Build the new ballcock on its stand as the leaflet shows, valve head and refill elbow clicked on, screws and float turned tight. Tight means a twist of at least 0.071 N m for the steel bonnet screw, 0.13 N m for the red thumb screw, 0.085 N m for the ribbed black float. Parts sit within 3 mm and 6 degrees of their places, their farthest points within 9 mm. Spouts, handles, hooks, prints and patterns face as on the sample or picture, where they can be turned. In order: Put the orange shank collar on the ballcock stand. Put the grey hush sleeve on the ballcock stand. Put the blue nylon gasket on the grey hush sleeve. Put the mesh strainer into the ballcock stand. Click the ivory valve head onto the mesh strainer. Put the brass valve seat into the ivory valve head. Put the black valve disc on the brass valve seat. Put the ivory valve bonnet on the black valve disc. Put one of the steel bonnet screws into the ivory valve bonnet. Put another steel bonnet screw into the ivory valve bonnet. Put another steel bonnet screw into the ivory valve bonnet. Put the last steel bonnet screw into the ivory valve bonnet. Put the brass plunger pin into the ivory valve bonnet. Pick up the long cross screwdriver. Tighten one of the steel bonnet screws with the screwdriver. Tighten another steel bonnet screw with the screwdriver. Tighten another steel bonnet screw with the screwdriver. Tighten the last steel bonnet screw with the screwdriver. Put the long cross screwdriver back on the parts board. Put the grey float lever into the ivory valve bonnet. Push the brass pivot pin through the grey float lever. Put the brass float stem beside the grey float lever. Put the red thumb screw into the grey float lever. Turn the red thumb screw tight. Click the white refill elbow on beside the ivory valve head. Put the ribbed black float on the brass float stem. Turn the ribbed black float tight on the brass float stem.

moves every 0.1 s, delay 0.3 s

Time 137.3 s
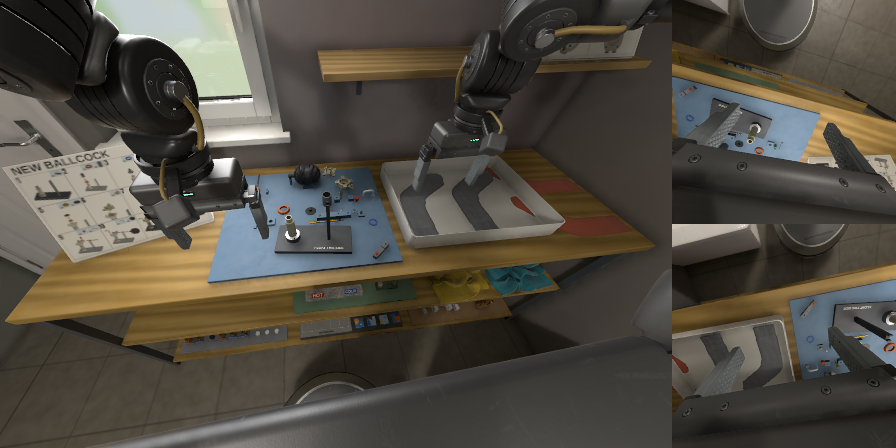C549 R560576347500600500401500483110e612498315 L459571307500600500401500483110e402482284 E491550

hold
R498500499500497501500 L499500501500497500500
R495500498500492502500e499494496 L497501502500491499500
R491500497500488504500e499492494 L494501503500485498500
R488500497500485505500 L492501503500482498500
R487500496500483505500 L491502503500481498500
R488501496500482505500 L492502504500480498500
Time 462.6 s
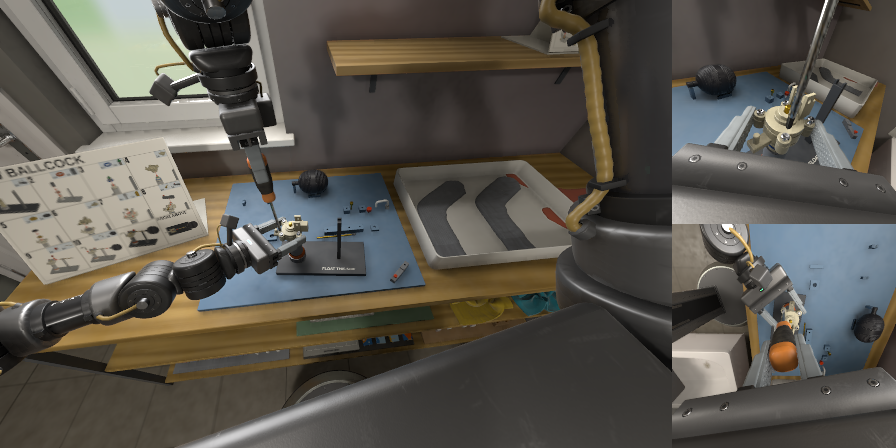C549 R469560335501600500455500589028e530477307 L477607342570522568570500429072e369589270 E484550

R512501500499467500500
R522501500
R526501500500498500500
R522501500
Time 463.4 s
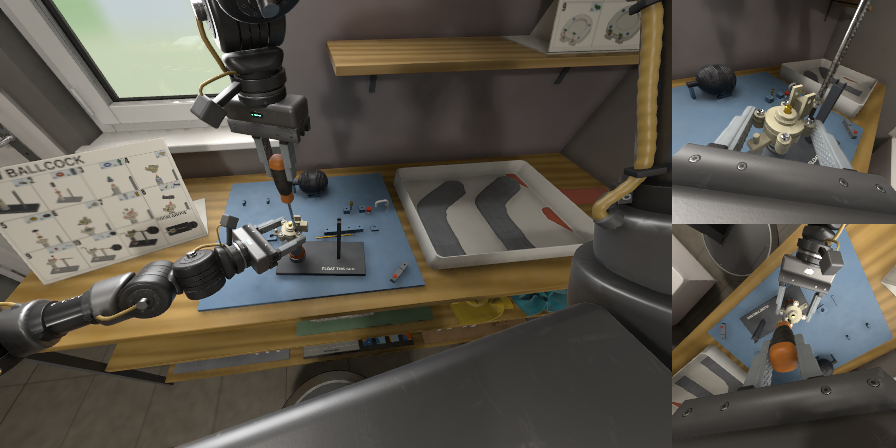C549 R479561335501600500405501531028e538473306 L476607342570522568570500429072e368589270 E484550

hold
hold
hold
hold
R501501499
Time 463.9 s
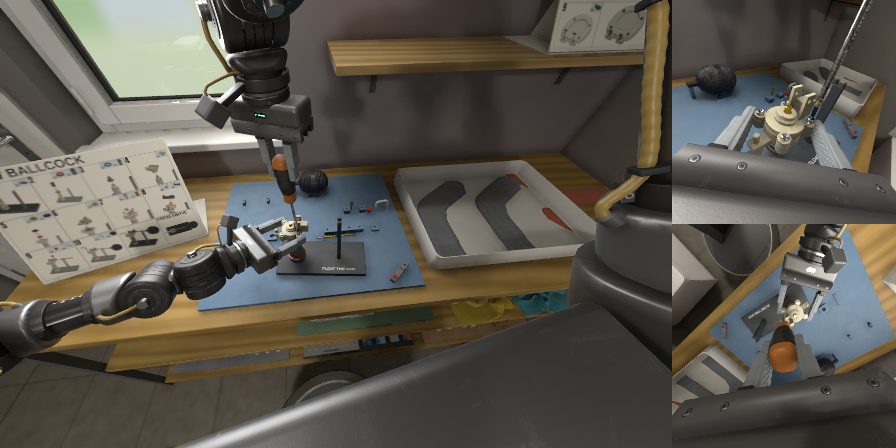C549 R479561335501600500405501531028e538473306 L477607342570522568570500429072e369589270 E484550

R501502499500503500500
R500503499500508500500
R500503500500520500500
R500503500501537500500
R501503500500549500500
R501503500500554500500
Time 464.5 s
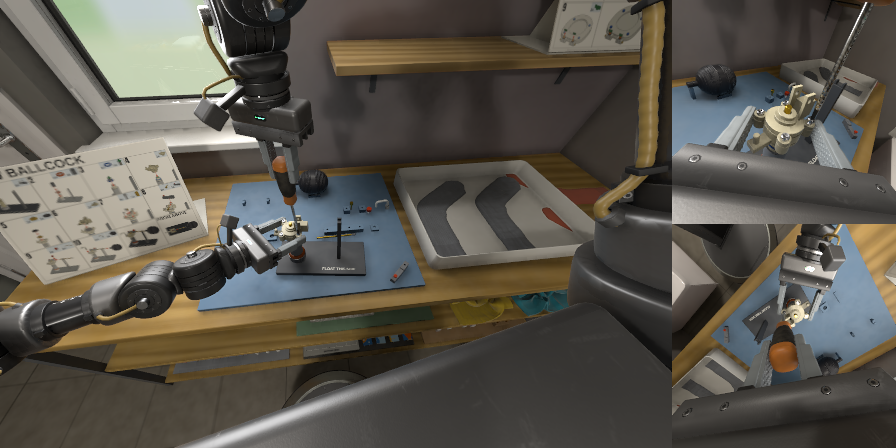C549 R480562335501600500408501539028e539473307 L477607342570522568570500429072e369589270 E484550

R501502500500554500500
R500502500500553500500
R500502500500553500500
R500501500501554500500
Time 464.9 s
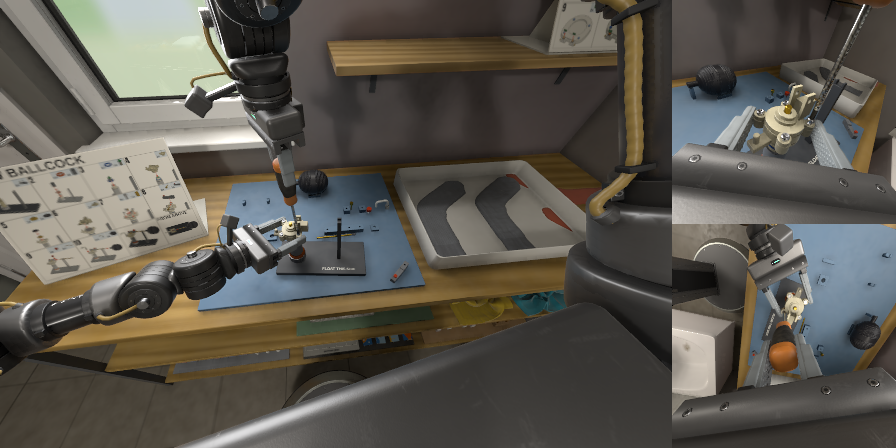C549 R480562335501600500453500588028e540476311 L477607342570522568570500429072e369589270 E484550

R500501499501554500500
R501502500500553500500
R501502500500553500500
R501502500500554500500
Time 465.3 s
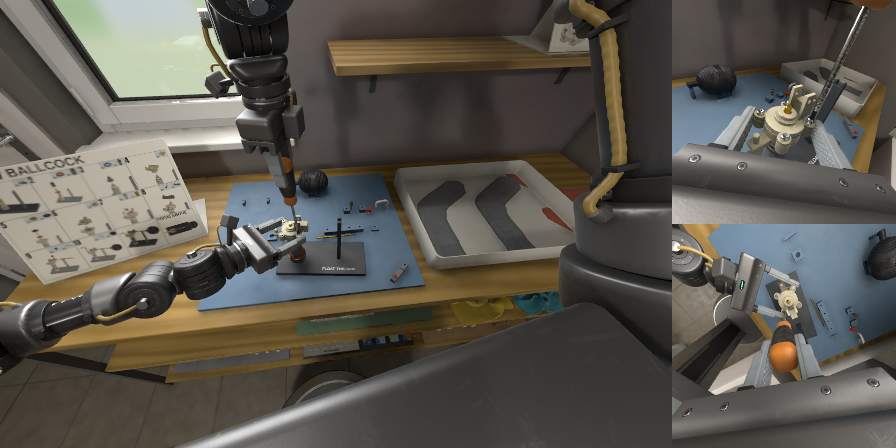C549 R480562335501600501537499593028e541480317 L477607342570522568570500429072e369589270 E484550

R500502500501554500500
R500501500500553500500
R500502500500553500500
R500502500501554500500
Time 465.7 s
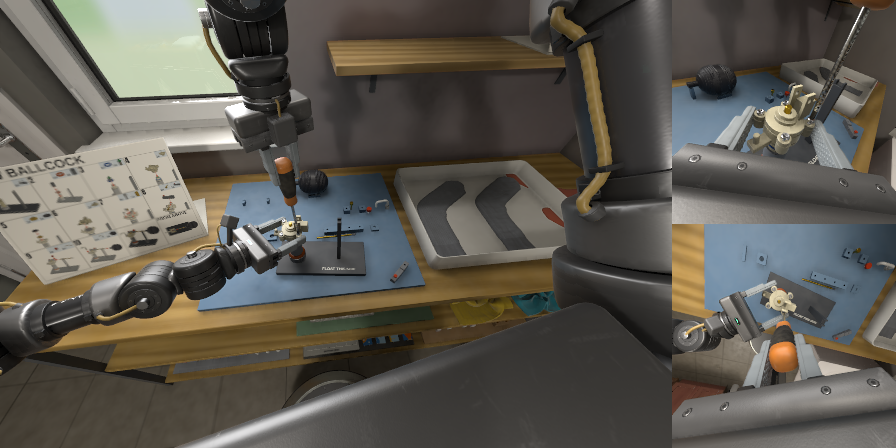C549 R480562335501600501591498542028e541484322 L477607342570522568570500429072e369589270 E484550

R500502499501554500500
R500501500500553500500
R500502500500553500500
R500502500500553500500
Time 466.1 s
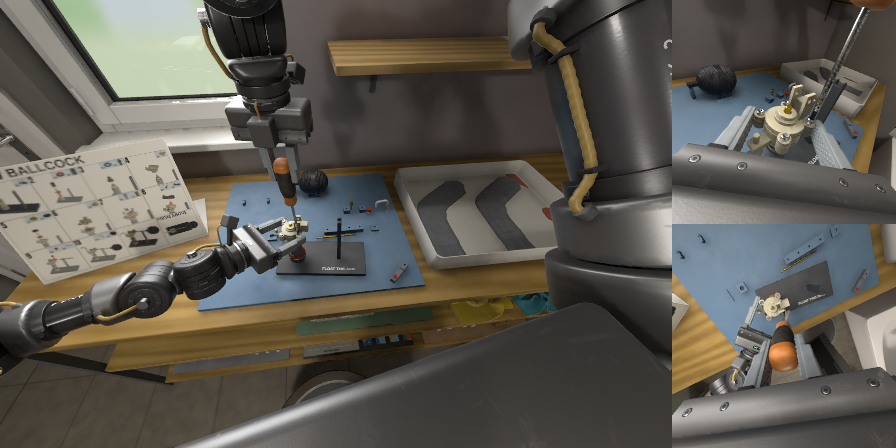C549 R480562335502600501595499468028e540488325 L477607342570522568570500429072e369589270 E484550

R501502500501553500500
R501501500500553500500
R500502500500554500500
R500502500500553500500
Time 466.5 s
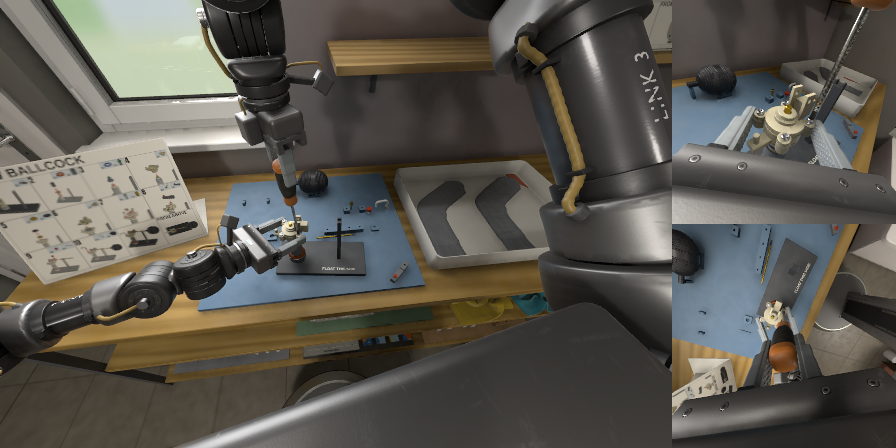C549 R480562335502600501555499416028e540491328 L477607342570522568570500429072e369589270 E484550

R500502500501554500500
R500502500500546500500
R500502500500526500500
hold
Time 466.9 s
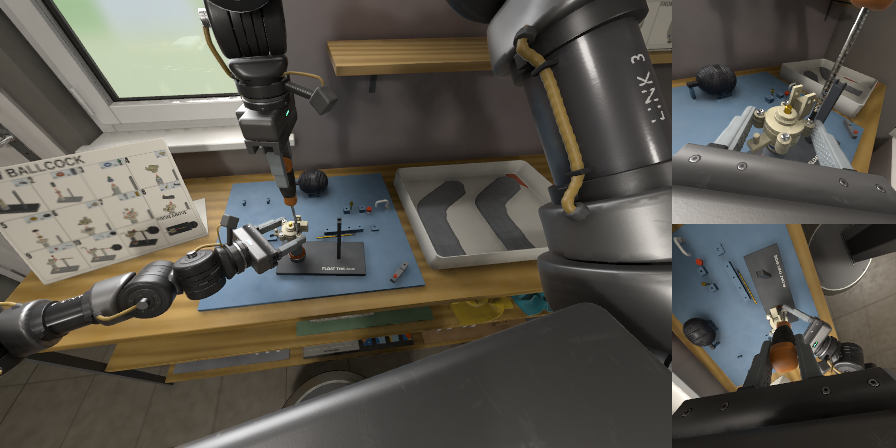C549 R480562335502600500481500402028e540492328 L477607342570522568570500429072e369589270 E484550

hold
R500497500500500500500
R500495500500496500500e500491493
R500495500499477500500e501479482
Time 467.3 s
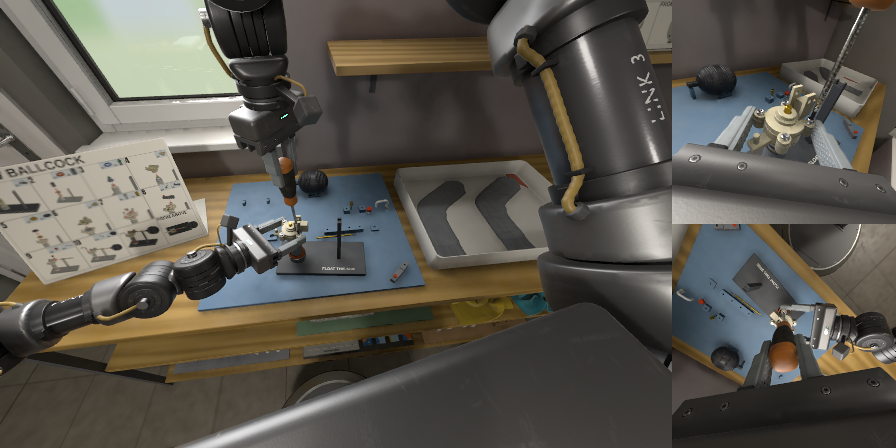C549 R480562335501600500451501413028e540492329 L477607342570522568570500429072e369589270 E484550

R500498499499456500500e502478481
R500499500499445500500
R500500500499443500500
R500499501499443500500
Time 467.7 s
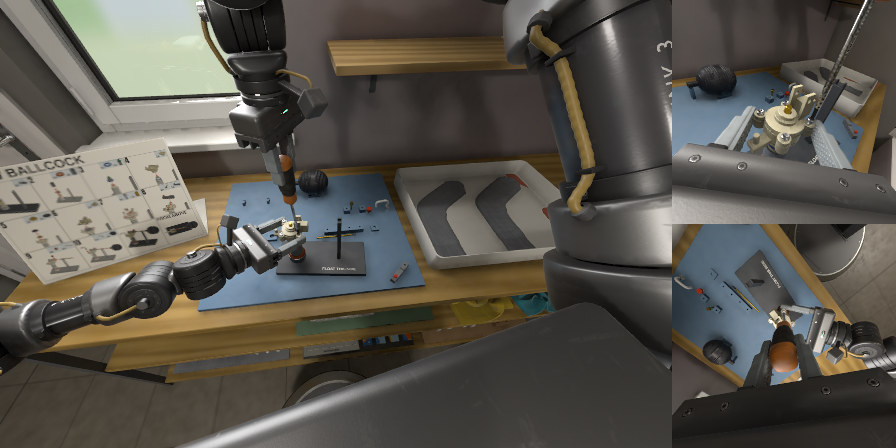C549 R480561335502600499470500405028e540488325 L477607342570522568570500429072e369589270 E484550

R500499500500443500500e501489489
R500499500500443501500
R500500499499442500500
R501500500499443500500e500490487
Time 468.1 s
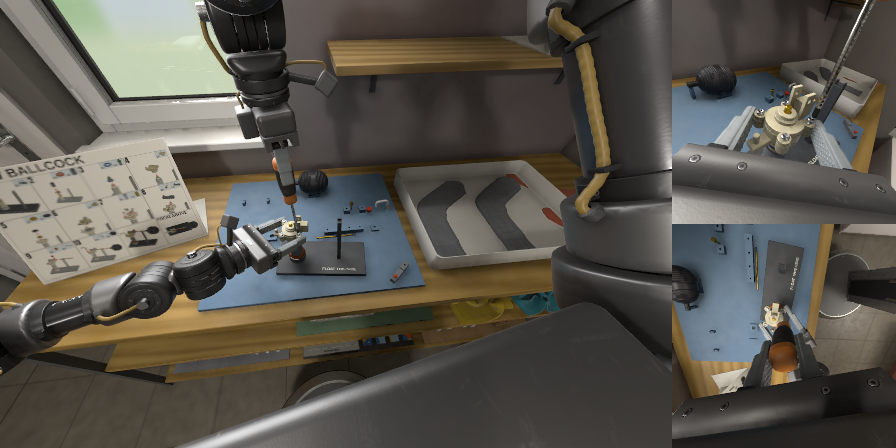C549 R480561335502600500548499413028e540483320 L477607342570522568570500429072e369589270 E484550

R500500501499443500500
R500499500499442500500
R500499500500442500500
R500500500500443500500
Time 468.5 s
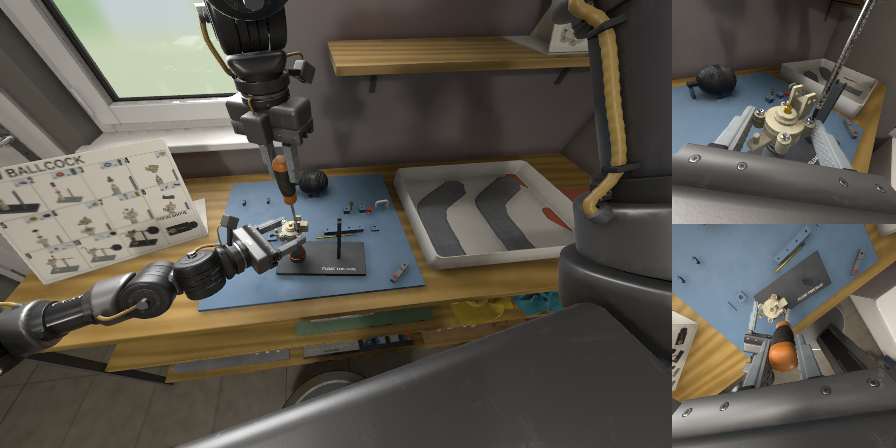C549 R480561335502600500597498475028e540479316 L477607342570522568570500429072e369589270 E484550

R500500500499443500500e499491487
R500500500499443500500
R500499500499442500500
R500499500499442500500e500497495
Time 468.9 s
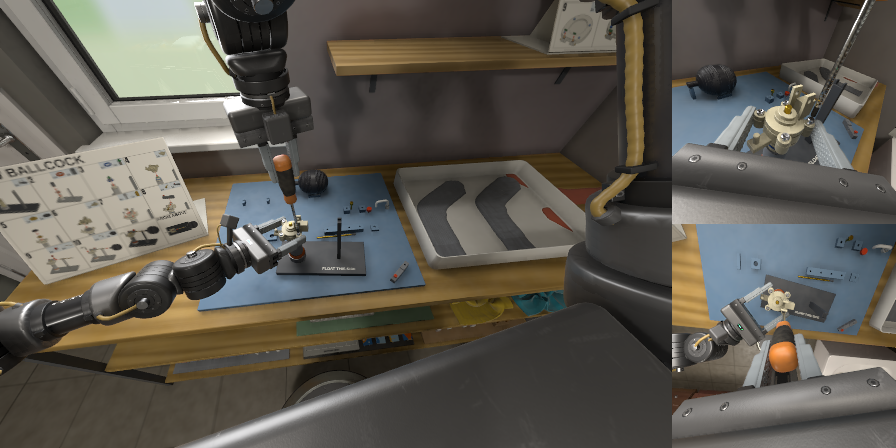C549 R480561335502600501584498554028e540476311 L477606342570522568570500429072e369589270 E484550

R500499500499443500500
R501500500499443500500e501500502
R501500500499442500500
R500500500499443500500e501501502
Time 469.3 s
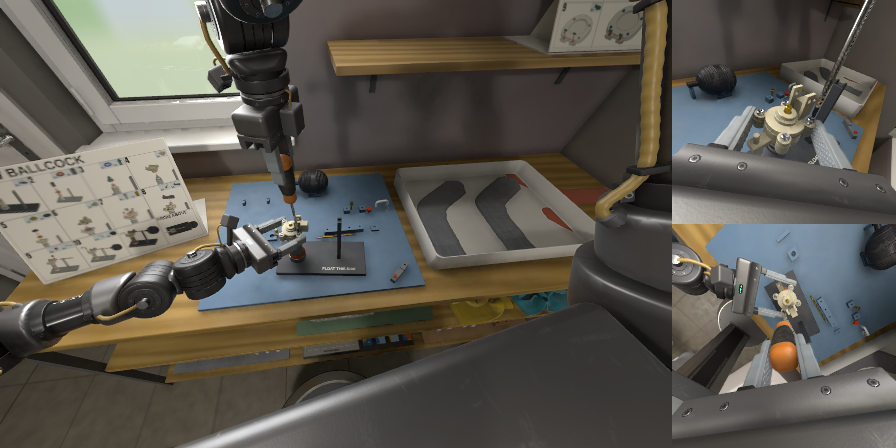C549 R480561335501600501517499598028e539473307 L477606342570522568570500429072e369589270 E484550

R500500500499443500500e501502503
R500500500499443500500e500502502
R500499500499446500500e499501501
R500499499499465500500
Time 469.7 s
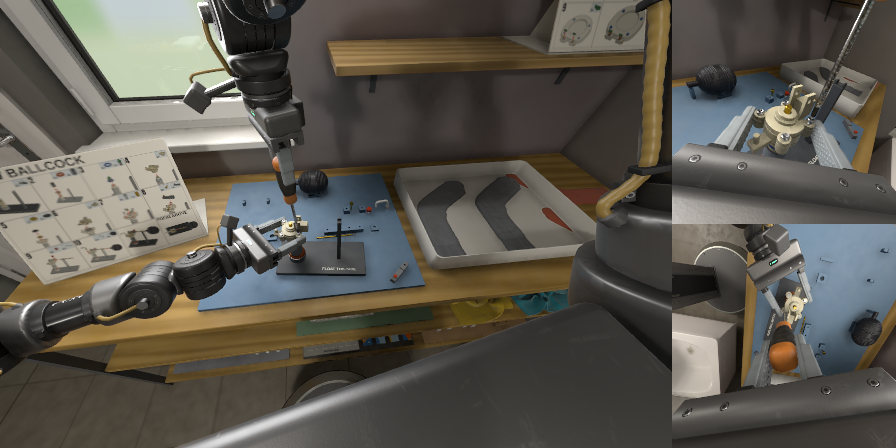C549 R480561335501600500432500573028e539473307 L477607342570522568570500429072e369589270 E484550

R500499499500486500500
R500500500
hold
hold
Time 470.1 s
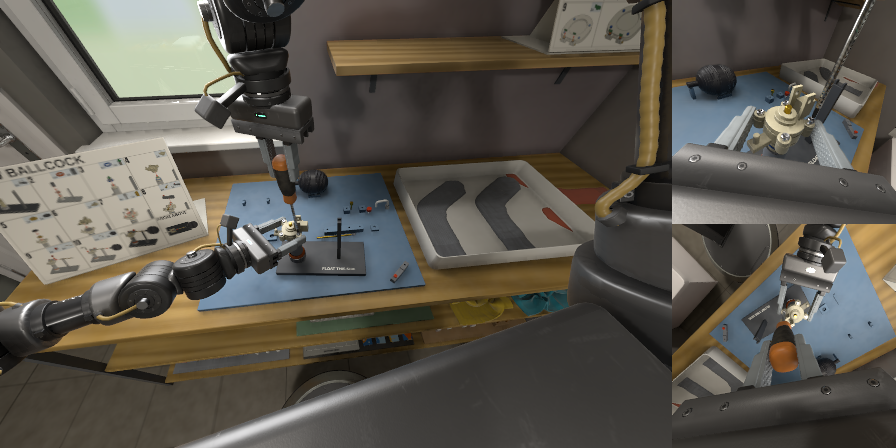C549 R480561335501600499405501531028e539473307 L477607342570522568570500429072e369589270 E484550

hold
R501501500
R501503500500503500500
R501504500500508500500
R500504500500521500500
R500503500500538500500
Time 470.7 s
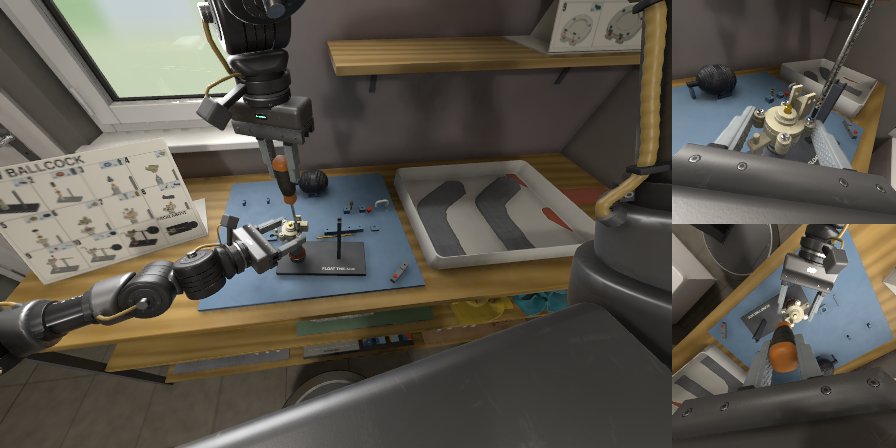C549 R480562335501600500405501531028e539473307 L477607342570522568570500429072e369589270 E484550

R500502500500549500500
R500502500500553500500
R500502500500554500500
R500502500500555500500
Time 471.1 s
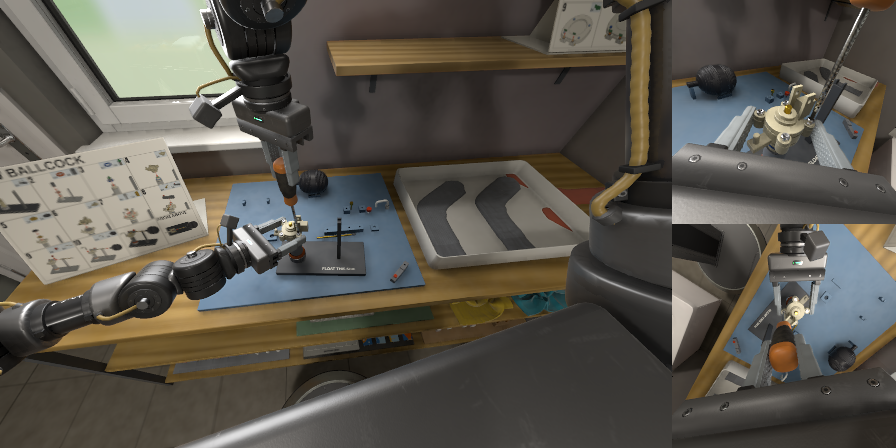C549 R480562335501600500423500564028e540475310 L477607342570522568570500429072e369589270 E484550

R501502500500554500500
R501502500500554500500
R501502500500554500500
R500502500500555500500
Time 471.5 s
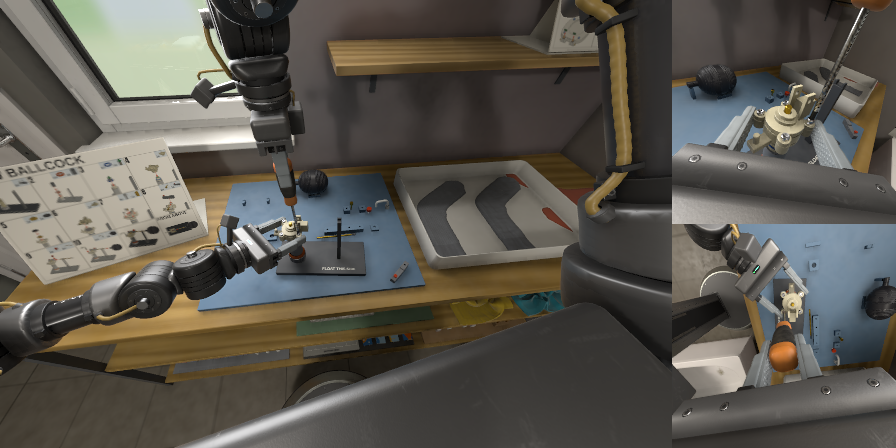C549 R480562335501600500498500600028e541479316 L477607342570522568570500429072e369589270 E484550

R500502500500555500500
R500502499500554500500
R500502499500553500500
R500502500500553500500
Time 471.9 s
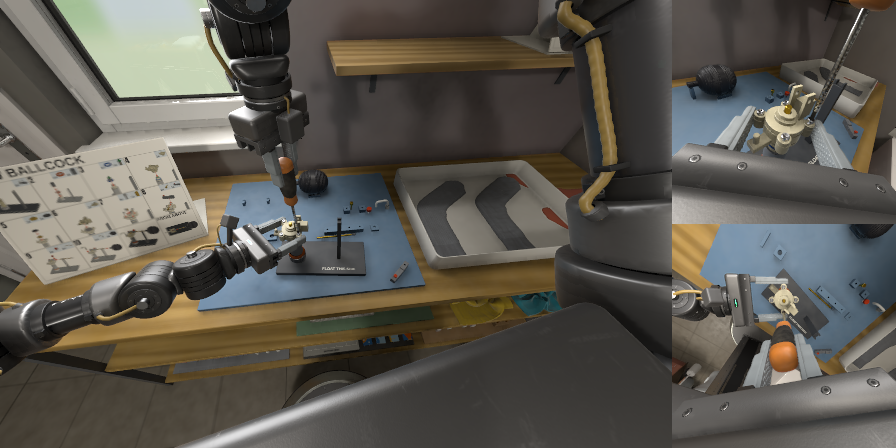C549 R480562335501600500568499573028e541483321 L477607342570522568570500429072e369589270 E484550

R500502500500554500500
R500502500500555500500
R500502500500554500500
R500502500500554500500
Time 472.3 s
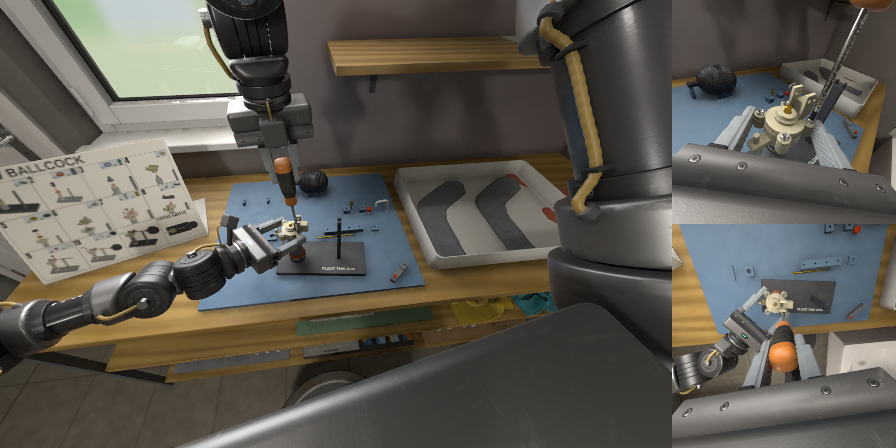C549 R480562335501600501599499516028e541486323 L477607342570522568570500429072e369589270 E484550

R500502500500554500500
R501502500500554500500
R501502500500554500500
R500502500500555500500
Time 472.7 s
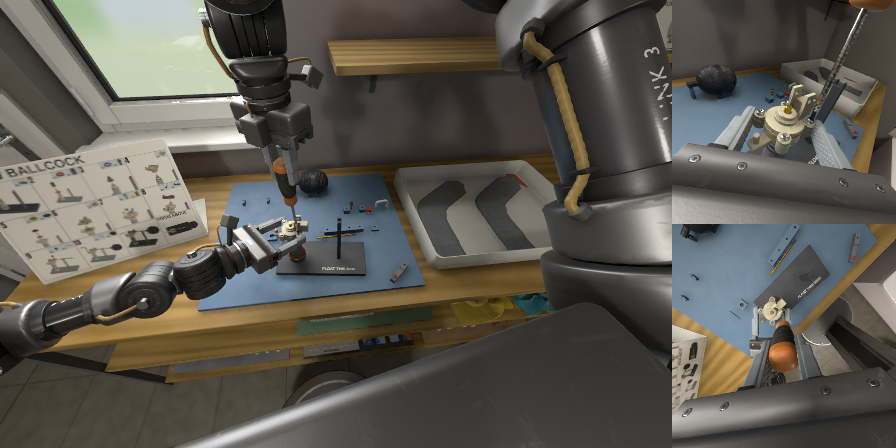C549 R480562335502600500582499443028e540490327 L477607342570522568570500429072e369589270 E484550

R500502499501554500500
R500502499501554500500
R500502500500554500500
R500502501500546500500
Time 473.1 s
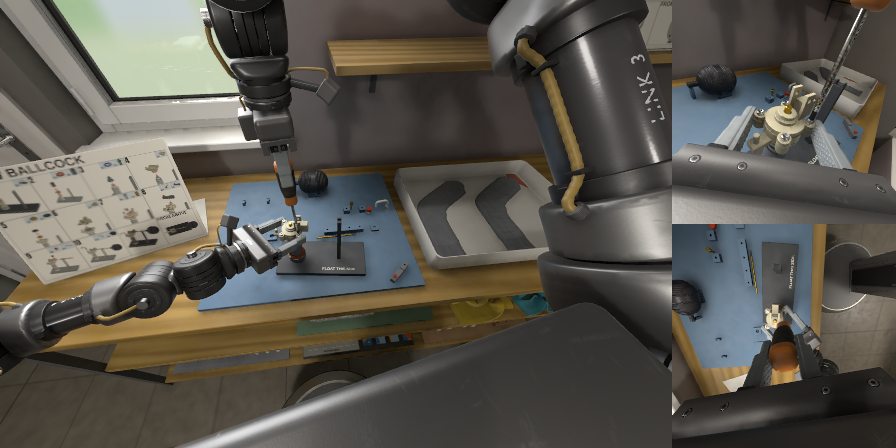C549 R480562335501600500519500402028e540492329 L477607342570522568570500429072e369589270 E484550

R500502500500526500500
R500502500500509500500
hold
hold
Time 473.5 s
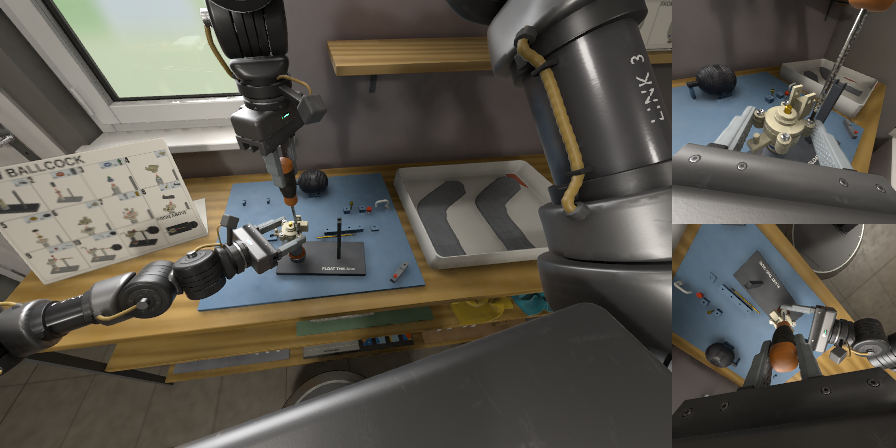C549 R480562335501600500453500412028e540492329 L477607342570522568570500429072e369589270 E484550

R500497500
R500495500500496500500e501491493
R500496500500477500500e502479483
R500498499499456500500e502479482
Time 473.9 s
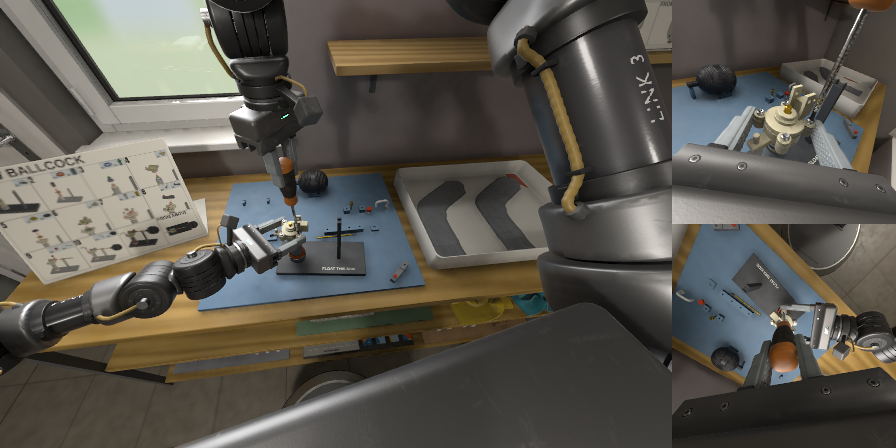C549 R480562335501600500450500413028e540492328 L477607342570522568570500429072e369589270 E484550

R501499499499445500500
R500499500499443500500
R500500501500443500500e501490490
R500499500500443500500
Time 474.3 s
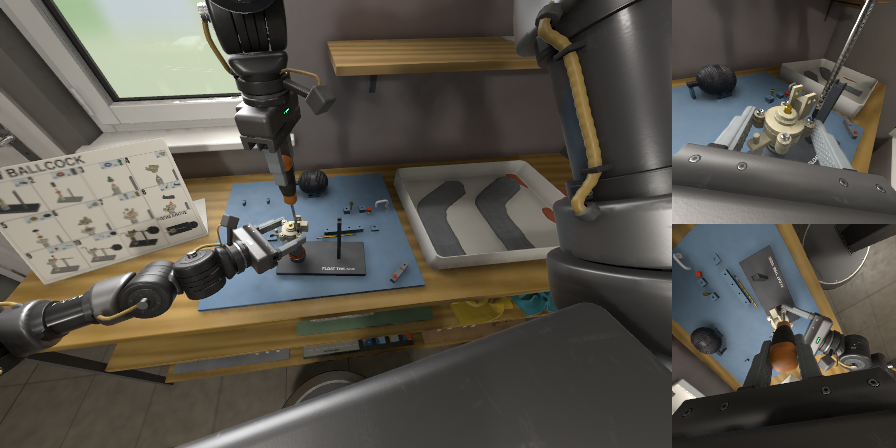C549 R480561335501600499489500401028e541486324 L477607342570522568570500429072e369589270 E484550

R500499500499443500500
R500500500499443500500e500490489
R500500500499443501500
R500499500499443501500
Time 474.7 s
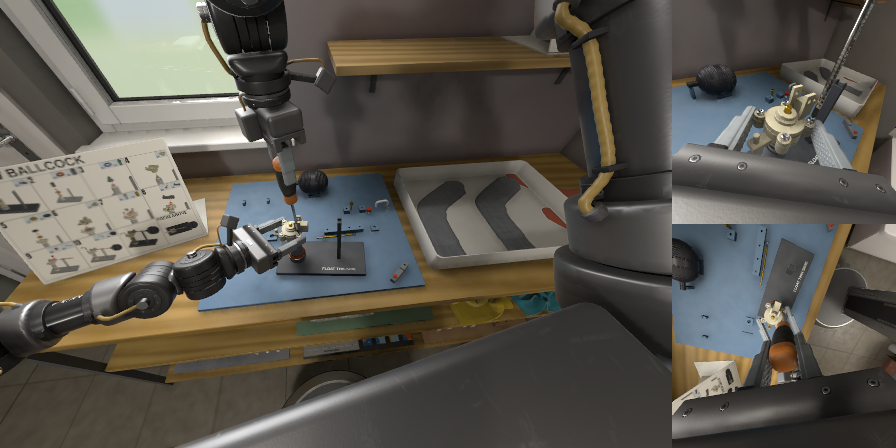C549 R480561335502600500565499424028e541482320 L477607342570522568570500429072e369589270 E484550

R500499500499443500500
R500500500500442500500e498490486
R500500500500443500500
R500500500499442500500
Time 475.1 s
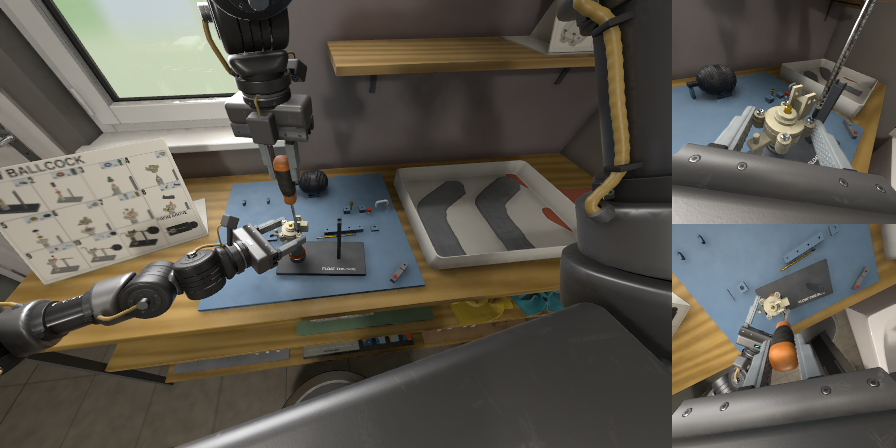C549 R480561335501600500600499496028e541479316 L477607342570522568570500429072e369589270 E484550

R500499500499442500500
R500500500499443501500
R501500500499443501500
R501500500499443500500e499497495
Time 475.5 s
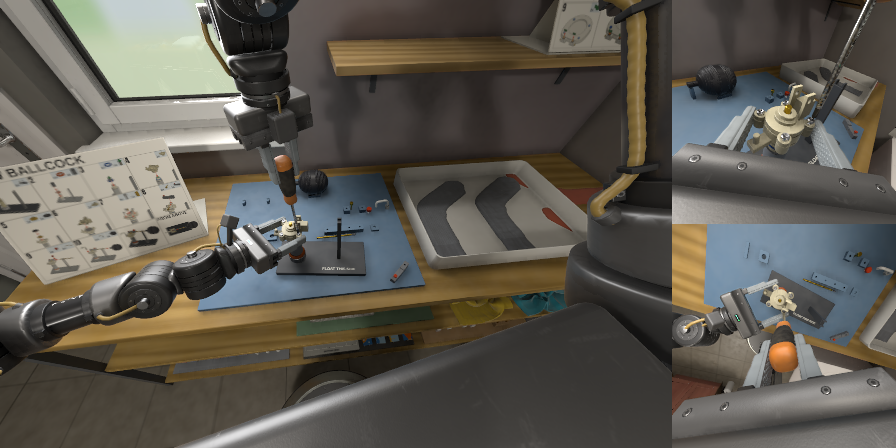C549 R480561335502600500563499577028e539474309 L477607342570522568570500429072e369589270 E484550

R500499500500443500500e500501501
R500499500499443500500
R500500500499443500500e500500500
R500499500499442500500e500500501
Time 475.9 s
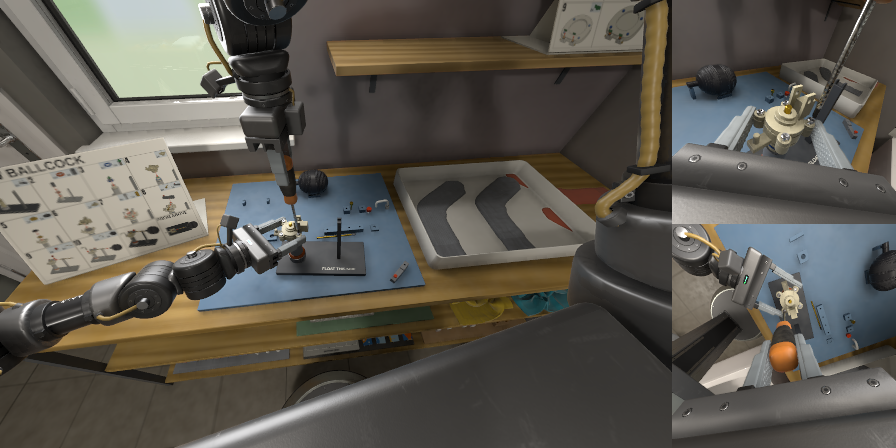C549 R480561335501600500497500600028e539473307 L477607342570522568570500429072e369589270 E484550

R500500500499442500500e501501502
R500500500499446500500e500501501
R500500500500465500500
R500499500500486500500
